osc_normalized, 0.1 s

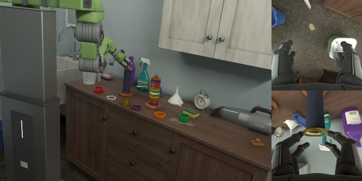R 705 -151 228, 61 -46 -65, 61 79 0, 64, tips 18 -44 147, 18 37 147, -18 31 146, -18 -31 146. L 364 478 59, 0 0 -100, 0 -100 0, 126, tips 18 74 147, 18 -74 147, -18 -74 147, -18 74 147. Base. Camera -987 -876 646, 89 34 -31, 39 -92 9

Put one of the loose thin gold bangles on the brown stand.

[0.002, -0.005, -0.077, 0.000, 0.000, 0.000, 0.21, 0.000, 0.000, 0.000, 0.000, 0.011, -0.001, 0.000, 0.006, 0.000, 0.000, -0.006, 0.000, 0.000, 0.000, 0.000, 0.000, 0.000, 0.000, -1.00, 0.000, 0.000, 0.000, 0.000, 0.000, 0.000, 0.000, 0.000, 0.000, 0.000, 0.000, 0.000, 0.000, 0.000, 0.000]
